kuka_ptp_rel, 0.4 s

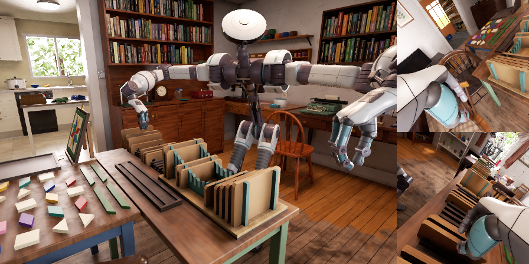R joints 108 95 -93 112 121 -60 -69, 504 -482 150, 0 0 -100, 29 96 0, 17, tips 19 40 153, 30 78 154, 6 78 154. L joints 108 66 -69 63 107 -73 -47, 805 616 280, 0 0 -100, -76 65 0, 17, tips 19 -40 153, 30 -78 155, 6 -78 155. Torso joints 426. Base. Camera 1430 637 487, -77 -58 -26, -59 80 -1

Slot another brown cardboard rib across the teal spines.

R: PTP_REL {A1 -0.30, A2 -0.19, A3 -0.22, A4 -0.15, A5 -0.03, A6 0.43, A7 -0.24}
R: GRIP(17.5)
L: GRIP(17.3)
